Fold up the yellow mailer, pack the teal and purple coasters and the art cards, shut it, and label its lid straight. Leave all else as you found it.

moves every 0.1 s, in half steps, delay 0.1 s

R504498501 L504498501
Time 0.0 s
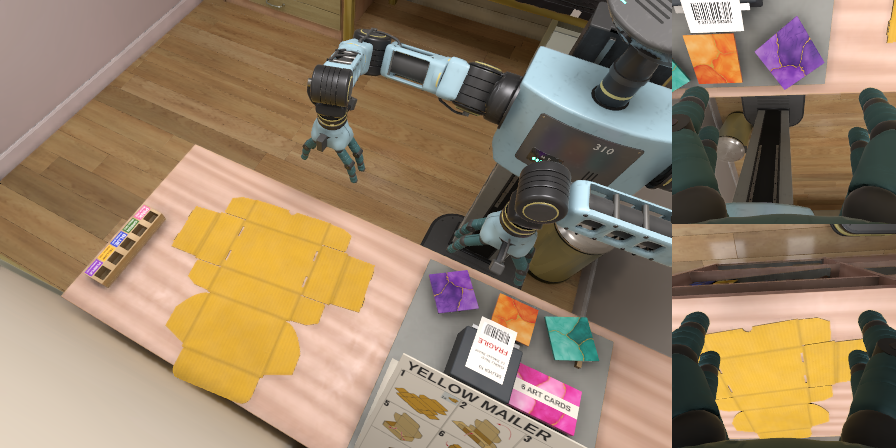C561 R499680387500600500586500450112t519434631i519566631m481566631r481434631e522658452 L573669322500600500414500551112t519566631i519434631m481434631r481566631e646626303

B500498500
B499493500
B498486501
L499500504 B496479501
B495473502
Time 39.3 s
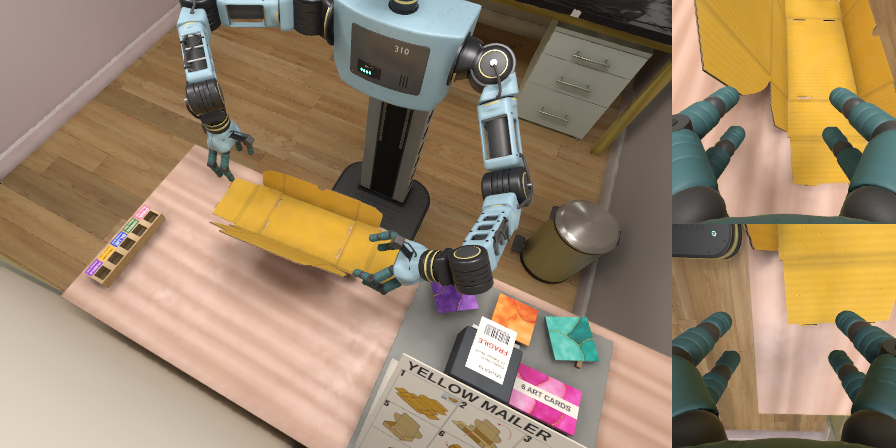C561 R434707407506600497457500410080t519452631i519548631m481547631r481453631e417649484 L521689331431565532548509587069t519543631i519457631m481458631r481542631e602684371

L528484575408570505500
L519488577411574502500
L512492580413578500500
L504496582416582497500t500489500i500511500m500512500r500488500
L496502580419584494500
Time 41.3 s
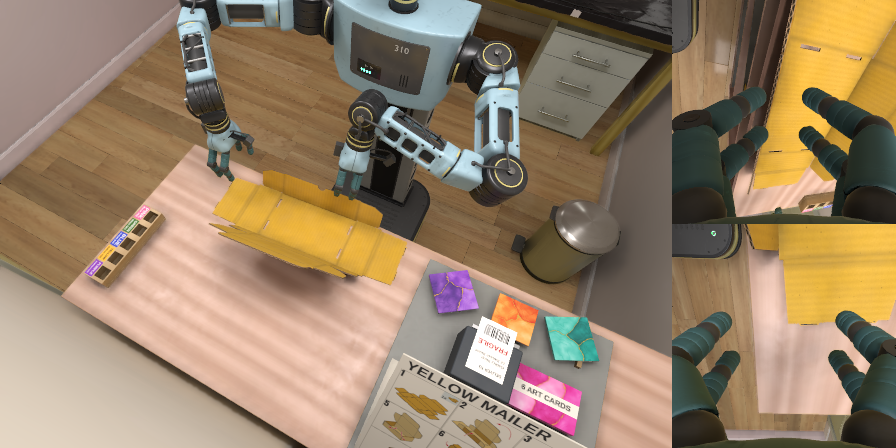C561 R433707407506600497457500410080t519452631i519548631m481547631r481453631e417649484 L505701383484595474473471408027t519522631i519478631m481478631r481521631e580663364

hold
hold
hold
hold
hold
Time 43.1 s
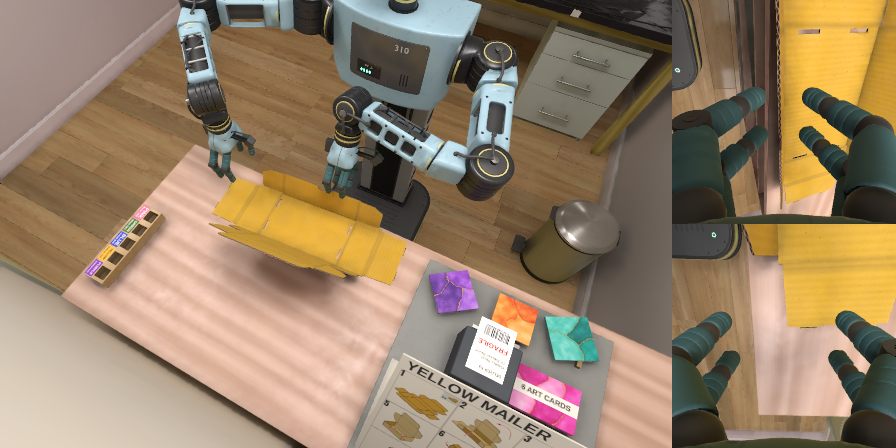C561 R435707406506600497457500410080t519452631i519548631m481547631r481453631e417649483 L502706385487595471461468413027t519522631i519478631m481478631r481521631e576661364

R536498482 L494572482t500495500i500505500m500505500r500495500
R538506481 L496570483
R538514481500498500500 L496562484t500495500i500505500m500505500r500495500
R536524482 L497548487t500495500i500505500m500505500r500494500
R533528484500498500500 L499534489t500495500i500505500m500505500r500495500
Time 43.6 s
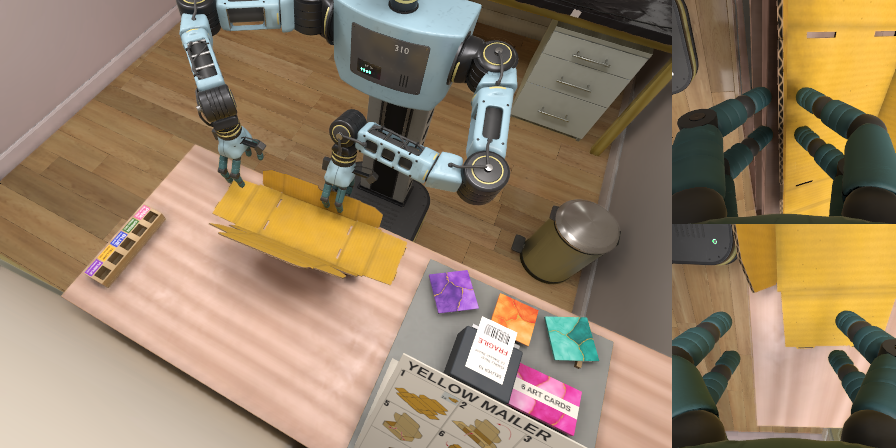C561 R442709402506600497458500409080t519452631i519548631m481547631r481453631e417649477 L501719381488595471461469413016t519516631i519484631m481484631r481516631e577667365

R529532485500498500500 Lt500495500i500505500m500505500r500495500
R526534488 Lt500495500i500505500m500505500r500494500
R520538493500498500500 Lt500495500i500505500m500505500r500495500
R513540497 L502500501502500501500t500495500i500505500m500505500r500494500
R506538500 L501500498514500495500t500495500i500506500m500505500r500495500
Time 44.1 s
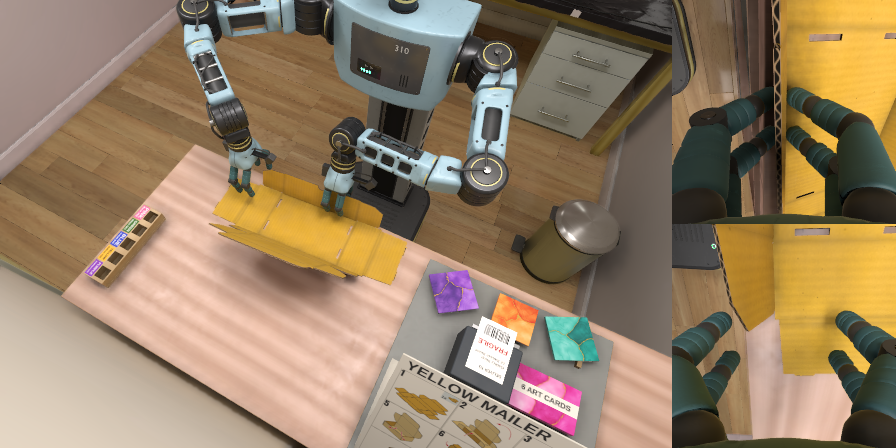C561 R446716400506600498459500409080t519452631i519548631m481547631r481453631e418651473 L500721380488595471461469413001t519508631i519491631m481491631r481508631e577668365

R504532501 L499500496528500489500t500499500i500501500r500499500
R504524501 L498502493537500483500t500490495i500516492m500515492r500485492
R503516497 L498504491542500482500t500481488i500529481m500529481r500471481
R498508485 L498508491544500480500t500475483i500537471m500537471r500464471
R493504469 L498510493544500482500m500536472r500465473
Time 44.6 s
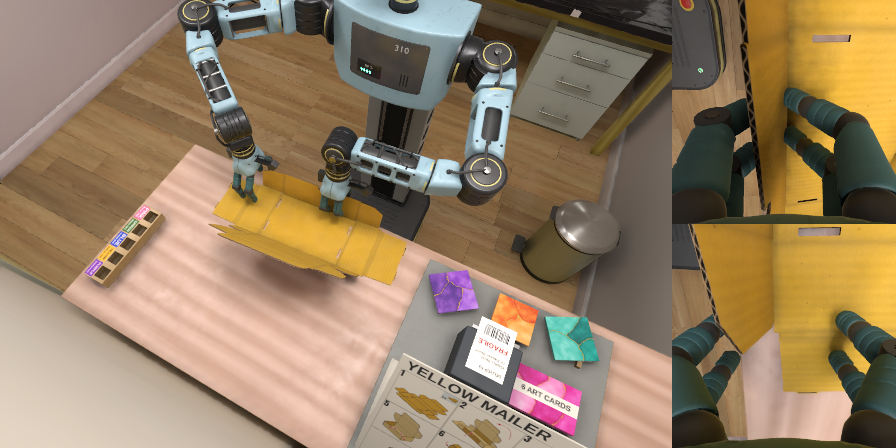C561 R446721399506600498459500409080t519452631i519548631m481547631r481453631e418653472 L500722379498600494459493409000t519505630i519493631m481493631r481505630e576668366

R487500447 L499510496532500488500t500477485
R486500428 Lt500478486r500466474
R495498416
R512498414e531500421
R537498427e532496426
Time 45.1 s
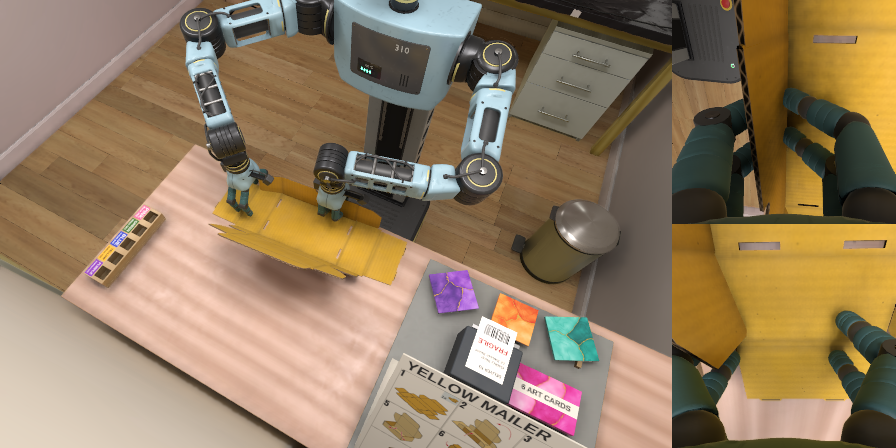C561 R444721386507600498460501409080t519451631i519548631m481547631r481453631e421654460 L500722379503600507460508409000t519505629i519493631m481493631r481505630e574669366

R560500443
R566500468
R552500491
R511500513
R470500529
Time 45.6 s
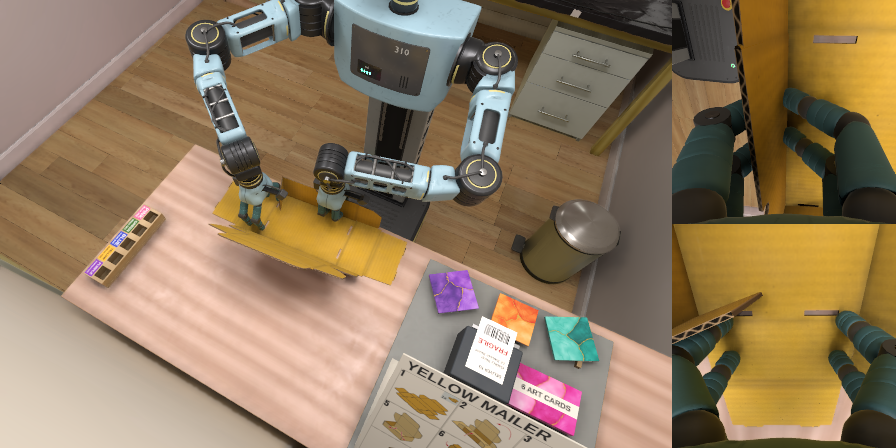C561 R454721379506600498460501409078t518453631i519548631m481547631r481453631e425654452 L500722379503600507459508409000t519505629i519493631m481493631r481505630e574670366

R435498535 L501510502501500498500
R419498535t500498500
R410498530t500499500
R410500522
R420500498e496496507
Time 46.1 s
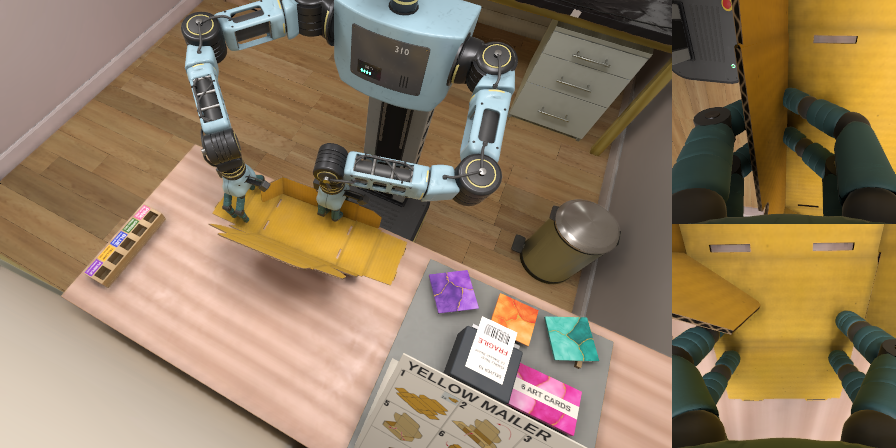C561 R439721385507600497459500409080t519452631i519548631m481547631r481453631e421654461 L500722379504600508460508409000t519505629i519493631m481493631r481505630e574670366

R435500471 Le502496501
R452498444
R470498430
R503500439 Lt500479487m500536471r500467475
R536500458
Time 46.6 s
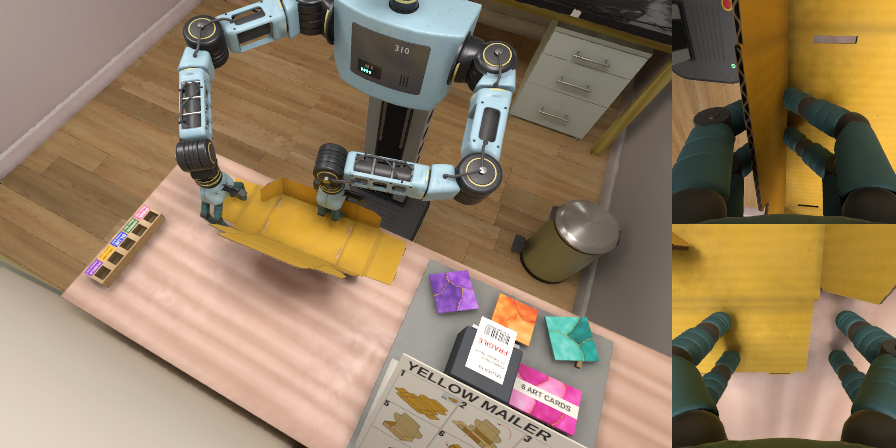C561 R429721376507600498459501409080t519452631i519548631m481547631r481453631e425654453 L500722379504600508460508409000t519505629i519493631m481493631r481505630e574669366

R552500497
R557498533
R557498560
R559498567
R568500550
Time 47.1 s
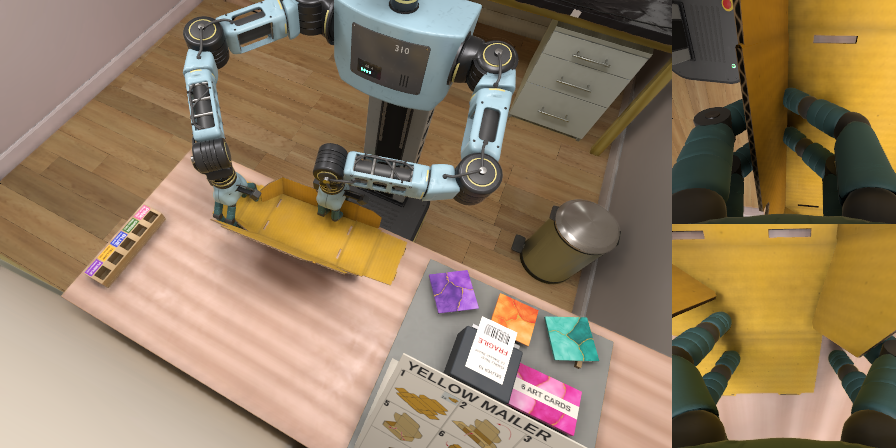C561 R440721381506600497459500409081t519452631i519549631m481547631r481453631e423654457 L500722379504600508460508409000t519505630i519493631m481493631r481505630e574669366

R577500522
R583500490
R585502468e526496447
R585504458i500498501
R583502459
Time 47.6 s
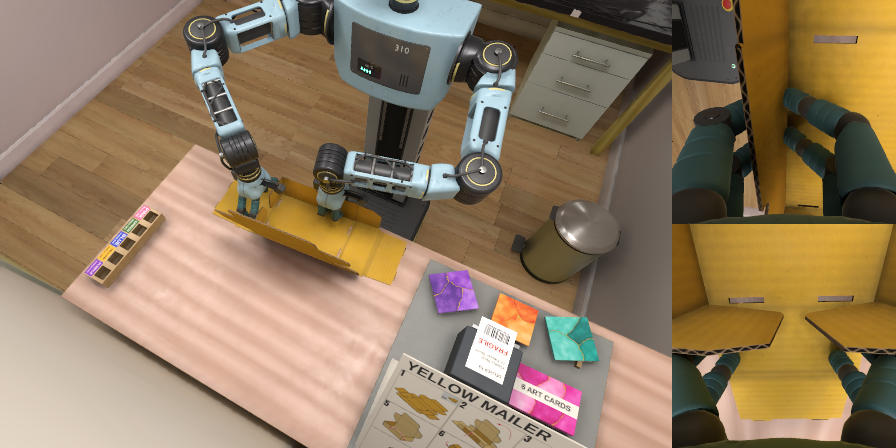C561 R454721381506600497459500409079t518452631i519548631m481547631r481453631e425653453 L500722379504600508460508409000t519505630i519493631m481493631r481505630e574669366

R571500467 Li500537471
R552498476
R523498490i500502500
R499498502
R474498514
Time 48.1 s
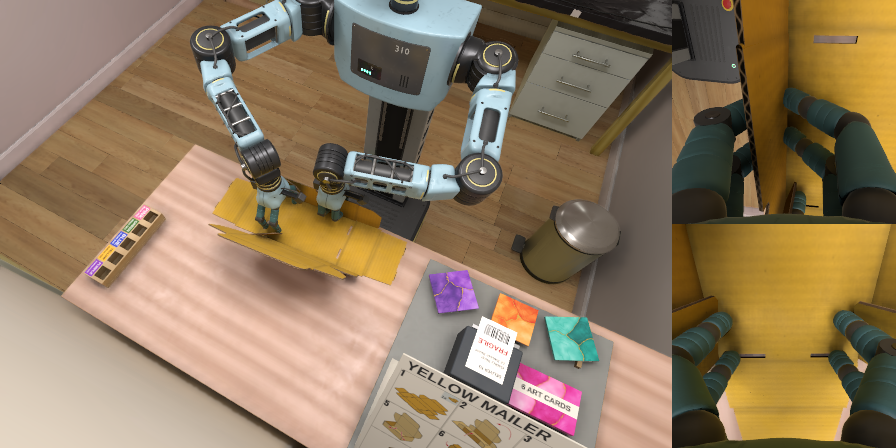C561 R464721376506600498459500409078t518452631i519546632m481547631r481453631e429654447 L500722379504600508460508409000t519505630i519493631m481493631r481505630e574669366

R453498523t500505500i500496499m500494500r500505500
R435498529t500512500i500490499m500488500r500511500
R423496534t500512500i500490500m500488500r500511500
R416496538t500512500i500488500m500488500r500511500
R418496537t500512500i500488500m500488500r500512500e474494553
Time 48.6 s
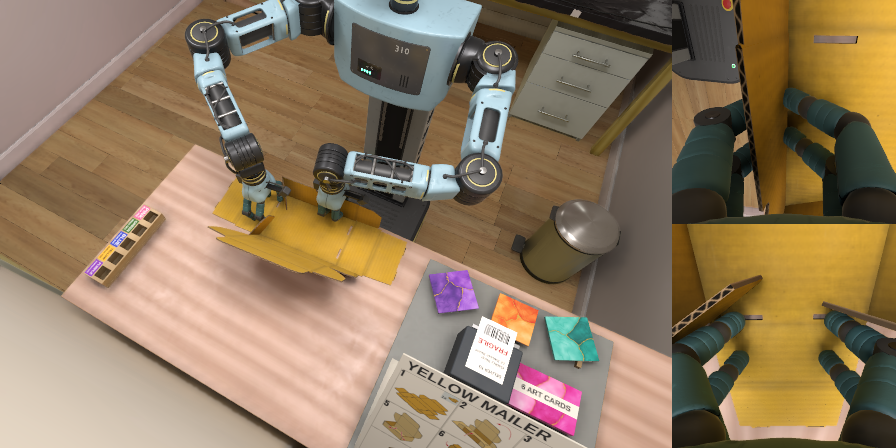C561 R451720382507600497459500409055t519465631i519536631m481536631r481463631e424654455 L500722379504600508460508409000t519505630i519493631m481493631r481505630e574669366

R439498528t500512500i500488500m500488500r500512500
Rt500505500i500490500m500490500r500511500
Rt500505500i500495500m500495500r500506500
Rt500506498i500493498m500493498r500508498
Rt500516495i500479493m500480493r500521493
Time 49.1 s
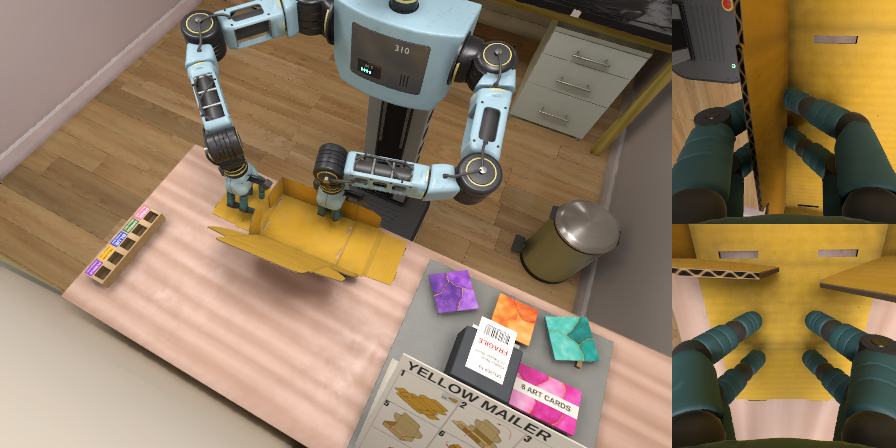C561 R444720385507600497459500409029t519478631i519523631m481523631r481477631e422653460 L500722379504600508460508409000t519505630i519493631m481493631r481505630e574669366

Rt500504499i500493498m500493498r500508498 Lt500479488i500537470m500537470
Rt500496502i500504502m500504502r500496502
Rt500492503r500490503
Rr500492502
R500500500
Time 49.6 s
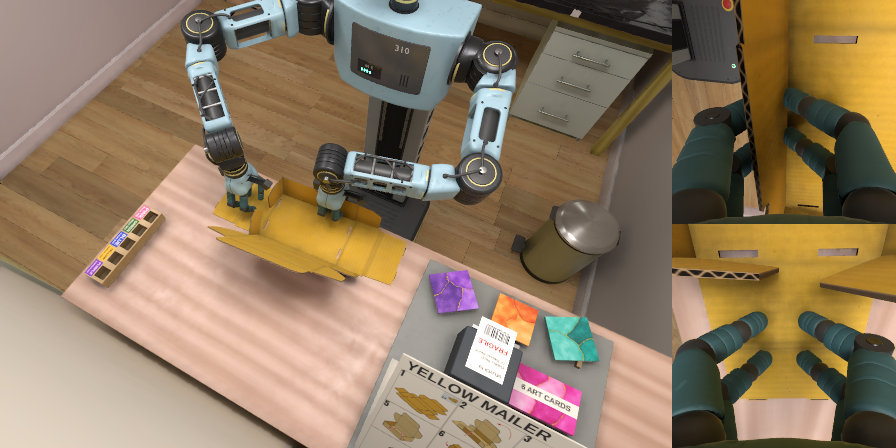C561 R444720385506600497459500409026t519479631i519521631m481520631r481480631e422653460 L500722379504600508460508409000t519505630i519493631m481493631r481505630e574669366

hold
Ri500501500m500501500
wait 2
R502490501 L501504502495500503500
R504478501 L501500504491500504500t500484492i500530479m500530479r500474483
R508462502 L501498504488500505500t500495498i500511495m500511495r500490496
R511450505 L501496504486500507500t500501500i500499500m500499500r500501500
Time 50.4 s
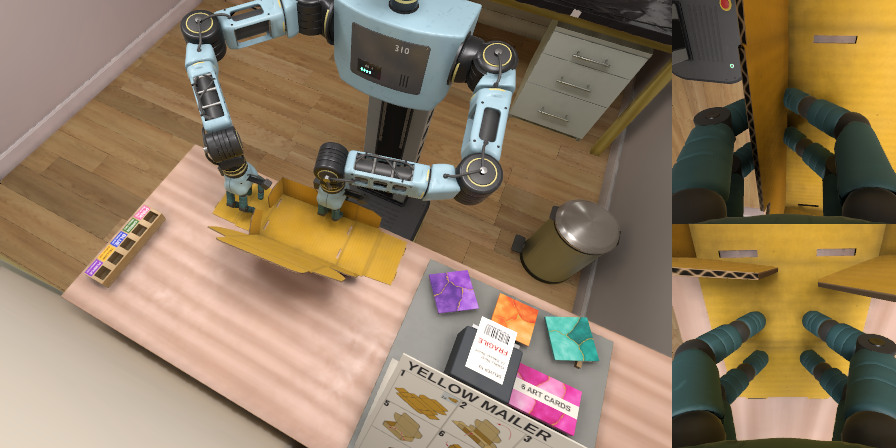C561 R444718385506600498459500409028t519478631i519522631m481522631r481478631e421652460 L500722379502600505460506409000t519506630i519493631m481493631r481506630e574669366

R517444506498494499500 L503488505486500507500t500503500i500497500m500497500r500503500
R520446509498482501500 L504474507484500506500t500505500i500495500m500495500r500505500
R528452513492450506500 L507450512482500508500t500518500i500483499m500483499r500518500
R534462519489418510500e497480510 L509426515481500510500t500521501i500480500m500480500r500522500
R538466522486394513500 L508408517483500508500t500515501i500485500m500485500r500517500
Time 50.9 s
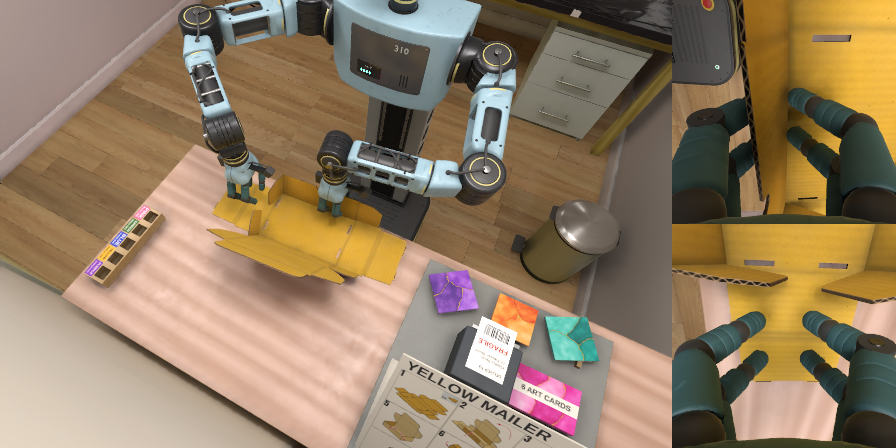C561 R447709387505600496473497404028t519478631i519522631m481522631r481478631e421649462 L500717380498600494460494409020t519518631i519482631m481482631r481517631e576665365

R539470525486382515500 L511404515486496505500t500503500i500497500m500497500r500504500
R542472523488378515500 L517424506495472505500t500510500i500490500m500490500r500511500
R542474521489378518500 L526450496502444509500t500520500i500480500m500480500r500520500
R543476519491378520500e498492506 L532472488508422510500t500519500
R547480518492378523500e502486499 L537484483510412511500
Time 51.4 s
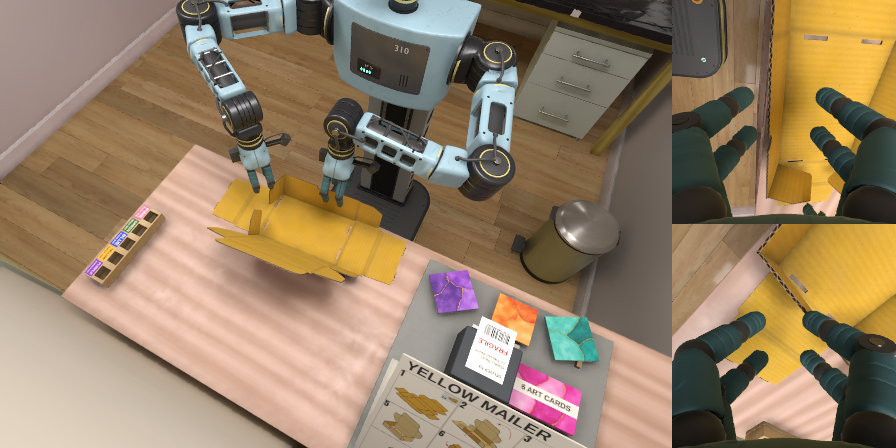C561 R454703391501599489552490415028t519478631i519522631m481522631r481478631e420647465 L503702381494599488477487404064t519541632i519461632m481461632r481539632e578660364

R549484517492378525500 L538490479510408509500
R552490515493378525500 L537494478510406509500
R553494518495378528500 L537496478510406509500
R555496520496378530500 L537498477510406509500e542506498
R557498521498378532500 L537500477511406507500
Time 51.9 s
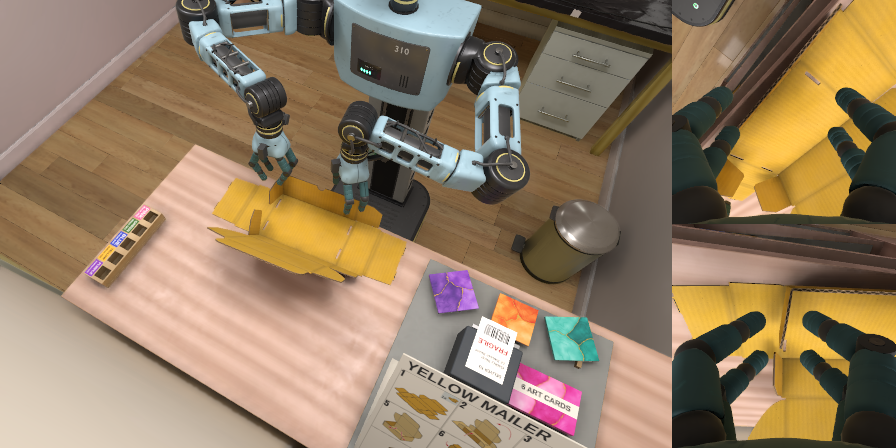C561 R464700394495598482598502482028t519478631i519522631m481522631r481478631e420645464 L510700377494599491539494408079t519548631i519453631m481453631r481547631e586663363

R559500519500378533500e510486476 L537502477511406507500
R559504511499380535500e514484469 L535504478511406507500
R561510503501380535500 L532506479509406506500
R561514495503382538500 L532506479509406504500
R558520490503388538500 L532502479509406504500
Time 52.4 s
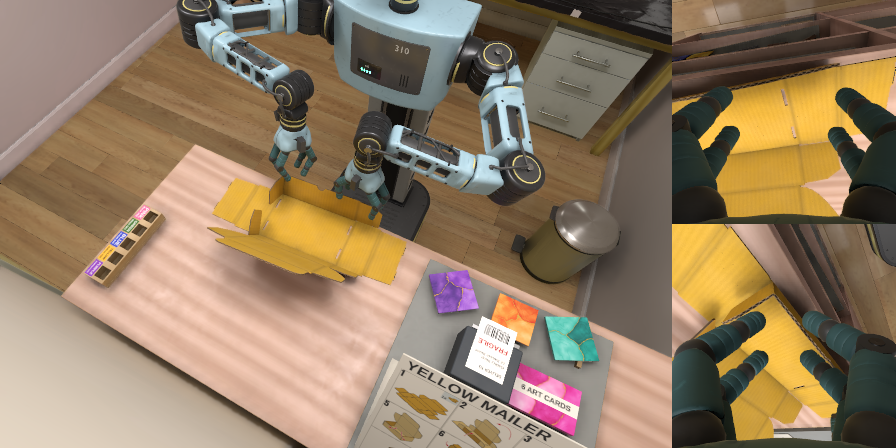C561 R475701396490596475576524560028t519478631i519522631m481522631r481478631e423642457 L516701372494600494587503451079t519548631i519452631m481453631r481547631e593664363

R540536488503418528500 L534502480511406505500
R520552485 L534502480511406505500
R504566485500480506500 L534502480510406503500
R496572483t500505500i500494500m500495500r500505500 L533504477510404501500
R492570483 L533506477510404501500e531500506
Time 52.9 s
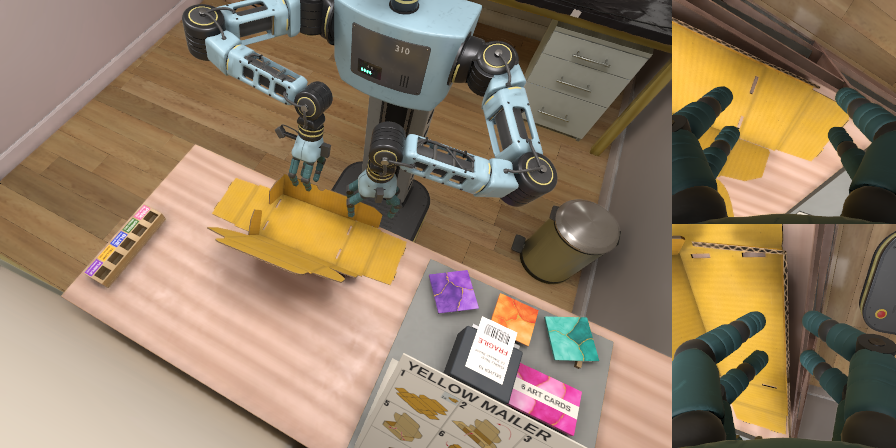C561 R481710392487595472539531587027t519478631i519522631m481522631r481478631e427646451 L523701368494600498599507514079t519548631i519452631m481453631r481547631e600666364

R492564483t500505500i500494500m500495500r500505500 L532508479510406501500
R493548488t500505500i500494500m500495500r500505500 L529514483510406501500
R496534493t500505500i500494500m500495500r500505500 L524520486510406501500
Rt500505500i500494500m500495500r500505500 L522526487511406499500
R500508500t500506500i500494500m500495500r500505500 L517534490509410498500
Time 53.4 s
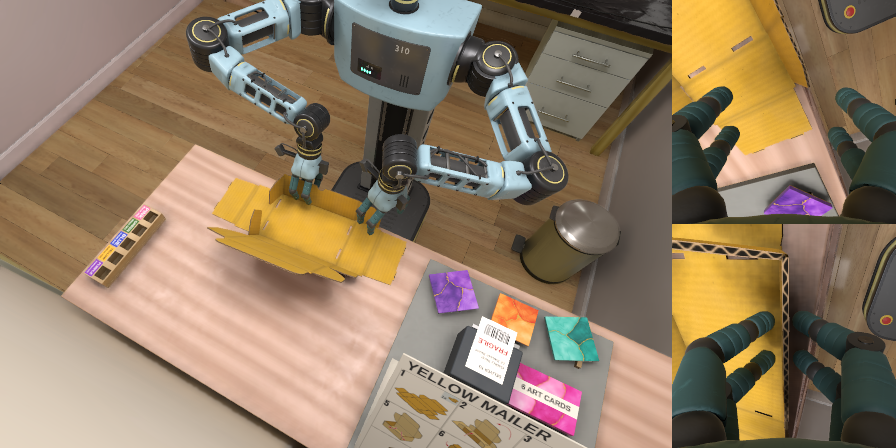C561 R480721389487595472538531587010t518487631i519513631m481514631r481486631e427651449 L528704364494600501570504571079t519548631i519452631m481453631r481548631e606667366

Rt500506500i500494500m500495500r500505500 L512548495507434498500
R499500502502500499500t500506500i500494500m500495500r500505500 L506562500
R498500499514500493500t500500499i500498500m500495500r500505500e503492495 L504568501
R497502495528500489500t500499499i500499499m500495500r500505500 L501566502
R496502493537500485500t500512495i500483492m500486493r500514493 L501554502
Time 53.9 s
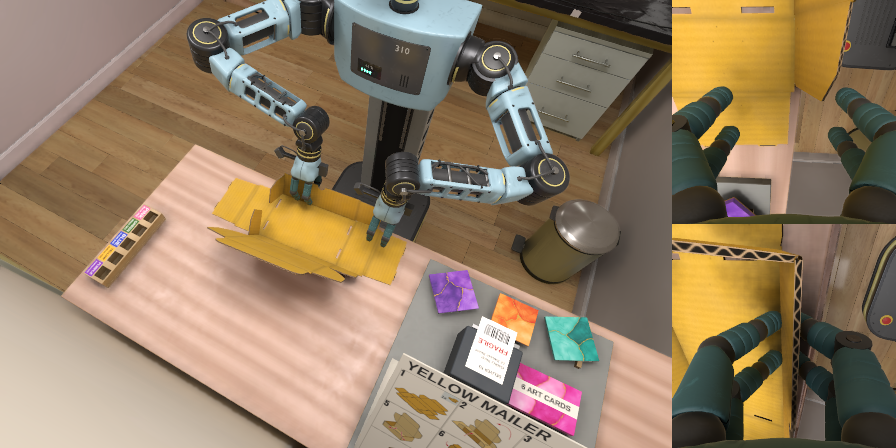C561 R480721389489596475539527588001t518491631i519508632m481508632r481492632e428650448 L530715362494600503541499591079t519548631i519452631m481453631r481547631e609672368

R496502491540500481500t500522489i500470481m500473483r500527483 L501538502
R498502493531500485500t500527483i500461470m500463471r500536471 L500522500
Rr500534473
Rt500525484
Rt500524485r500533475
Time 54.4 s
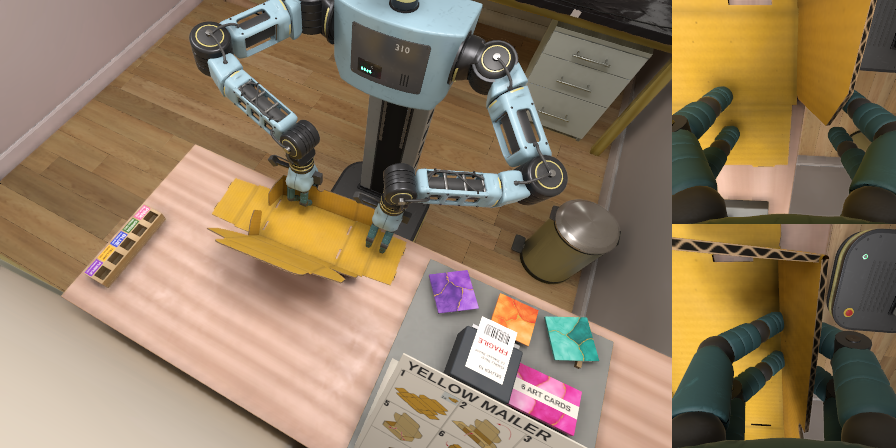C561 R479722388498600495540505591000t518495630i519507631m481507631r481495630e430651446 L530721362494600503541500591079t519548631i519452631m481453631r481547631e609673369

Rm500464471
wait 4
L499500502
hold
hold
R500506500514502493500 L492498490
R500510500526502488500 L483498477
R500512500524500488500 L468498455
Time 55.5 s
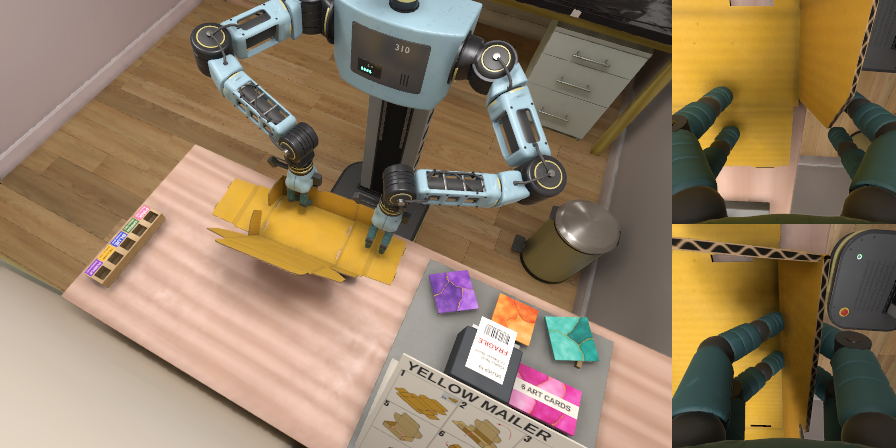C561 R479722388500600501541499591000t518494630i519507631m481507631r481495630e430651444 L529721361494600503541500591079t519548631i519452631m481453631r481547631e608674368

L455498441
R501510504507500496500 L441498439
R501510504 L432498451
L423498478
L420500506
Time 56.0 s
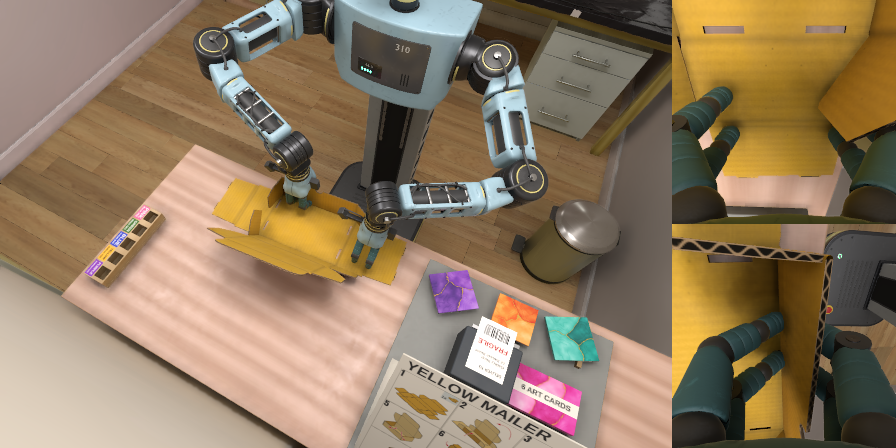C561 R479722387503600508540491591000t519495630i519507631m481507631r481495630e431652443 L518721351494600504541499591079t519548631i519452631m481453631r481548631e595674366

Ri500462469m500464472r500532476 L433500526
L457500532
L501500519t500501500e507498498
L542500498t500502500
L572498477t500503500
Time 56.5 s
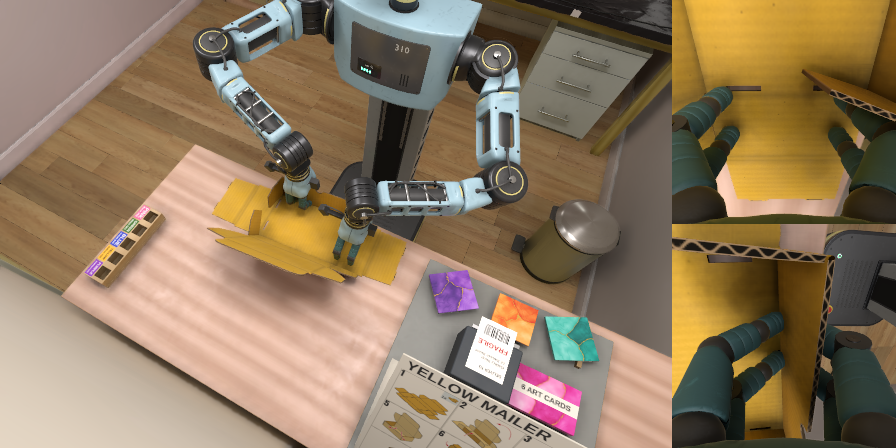C561 R479722388503600508540491591000t519494630i519507631m481507631r481495630e431652443 L512721354494600503541500591078t519547631i519452631m481453631r481548631e590674366

L582498463
L584498456t500501500
L577500450500500500500
L551498439t500499500
L522500431
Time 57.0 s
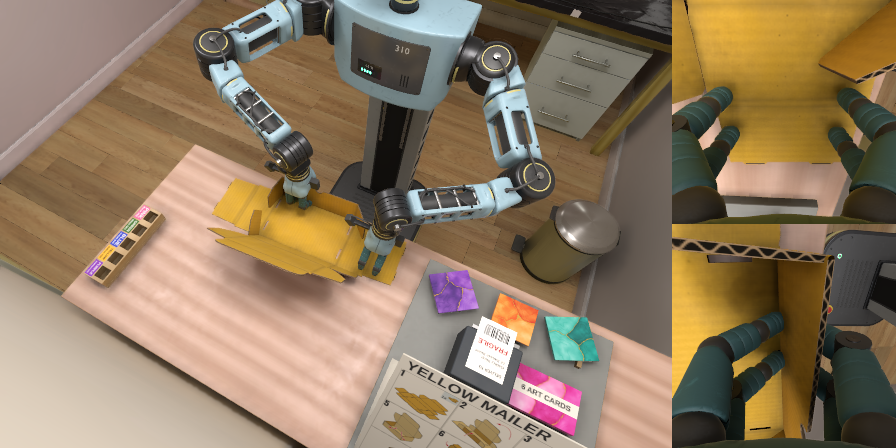C561 R479722388503600508540492591000t519494630i519507631m481507631r481494630e431653443 L527721345494600503541500591080t519549631i519452631m481453631r481548631e603673367

L492498428
L470498432
L452498461
L445498496
L461498538e478500498
